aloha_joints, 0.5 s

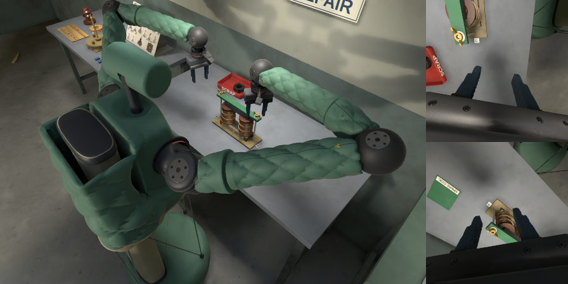R joints 128 51 -109 136 -66 82 25, 502 -158 302, 0 0 -100, -81 59 0, 56. L joints 123 58 -102 137 113 -88 -27, 496 202 302, 0 0 -100, -97 25 0, 56. Torso joints 601. Base. Camera -223 -705 1092, 45 51 -74, 74 -67 -1
[2.139, 1.008, -1.786, 2.396, 1.966, -1.541, -0.479, 0.51, 2.236, 0.889, -1.899, 2.371, -1.145, 1.429, 0.444, 0.51, 0.601, 0.000, 0.000, 0.000]

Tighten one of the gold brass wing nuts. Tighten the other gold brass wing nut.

done
